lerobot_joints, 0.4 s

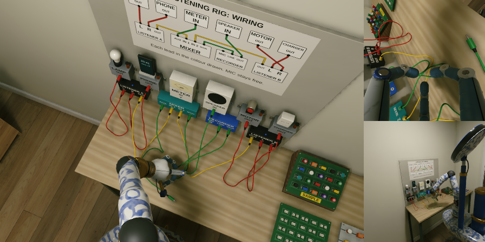R joints 15 15 47 130 115 -63 153, 438 5 112, 34 -58 -74, -8 76 -64, 26, tips 0 -21 133, 18 11 133, -18 11 133. Torso joints 461. Base. Camera 199 -92 1282, 35 13 -93, 38 -92 1
{"j1.pos": 15.2, "j2.pos": 14.9, "j3.pos": 46.8, "j4.pos": 130.4, "j5.pos": 115.4, "j6.pos": -62.7, "j7.pos": 152.9, "grip.pos": 18, "thumb_x.pos": 0.0, "thumb_y.pos": -20.7, "thumb_z.pos": 132.5, "index_x.pos": 18.3, "index_y.pos": 10.5, "index_z.pos": 132.6, "middle_x.pos": -17.9, "middle_y.pos": 10.5, "middle_z.pos": 132.6, "t1.pos": 460.9, "forward.pos": 0.0, "left.pos": 0.0, "turn_left.pos": 0.0}

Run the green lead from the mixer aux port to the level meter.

{"j1.pos": 5.1, "j2.pos": 18.7, "j3.pos": 33.8, "j4.pos": 123.3, "j5.pos": 140.2, "j6.pos": -69.9, "j7.pos": 154.7, "grip.pos": 18, "thumb_x.pos": 0.0, "thumb_y.pos": -20.7, "thumb_z.pos": 132.4, "index_x.pos": 18.3, "index_y.pos": 10.5, "index_z.pos": 132.5, "middle_x.pos": -17.9, "middle_y.pos": 10.5, "middle_z.pos": 132.5, "t1.pos": 461.8, "forward.pos": 0.1, "left.pos": 0.1, "turn_left.pos": 0.0}
